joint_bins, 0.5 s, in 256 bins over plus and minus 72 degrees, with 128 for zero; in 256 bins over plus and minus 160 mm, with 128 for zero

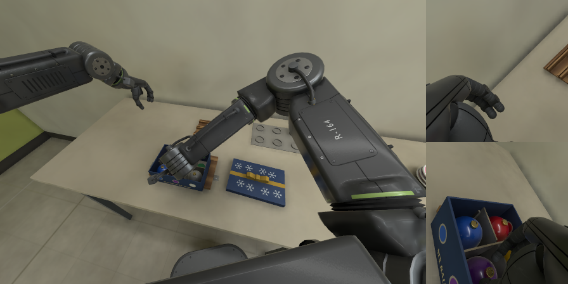R joints 105 7 -118 117 51 -67 109, 425 67 66, 0 0 -100, 97 26 0, 15, tips 13 21 104, 13 58 106, 5 38 59, -8 34 53, -18 33 48. L joints 111 38 -108 82 96 -52 17, 638 152 222, 0 -1 -100, -89 46 0, 38, tips 13 -14 104, 20 -64 105, 5 -64 105, -8 -34 56, -18 -33 50. Torso joints 619. Base. Camera 131 -13 527, 65 -12 -75, -18 -98 0

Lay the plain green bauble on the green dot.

132 130 131 130 133 127 125 45 128 128 128 128 128 128 128 128 128 128 128 129 128 128 129 128 128 128 128 128 128 128 121 128 128 128 128 128 128 128 128 128 128 128 128 128 128 128 128 128 128 128
